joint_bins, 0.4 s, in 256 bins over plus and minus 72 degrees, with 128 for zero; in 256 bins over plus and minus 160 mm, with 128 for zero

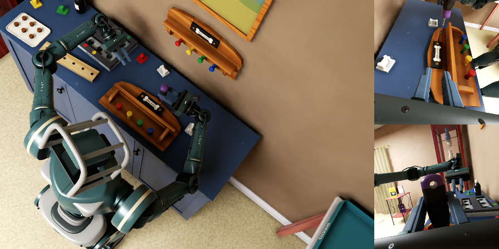R joints 52 15 -40 66 -41 71 -82, 525 34 221, -20 96 21, 98 19 3, 36. L joints 87 50 -84 56 -38 90 -88, 550 268 179, -8 -82 -57, -100 9 0, 20. Torso joints 334. Base. Camera -149 -333 1671, 39 12 -91, 61 -78 16

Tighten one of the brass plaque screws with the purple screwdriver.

129 127 128 125 128 130 127 0 128 128 128 128 128 128 128 46 128 128 128 128
